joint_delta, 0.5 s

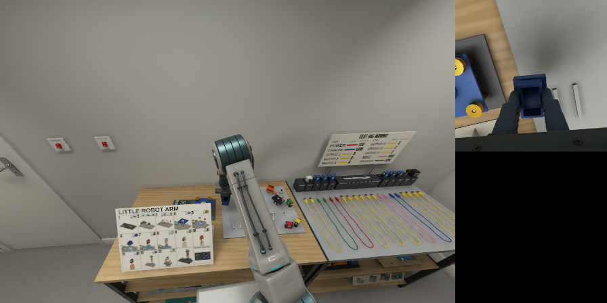R joints -17 48 -12 99 15 35 9, 581 79 116, -1 0 -100, -22 -97 0, 26. Torso joints 589. Base. Camera 11 139 858, 81 -10 -57, -12 -99 0

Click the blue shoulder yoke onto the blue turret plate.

R407534506381480583567474 B500500500
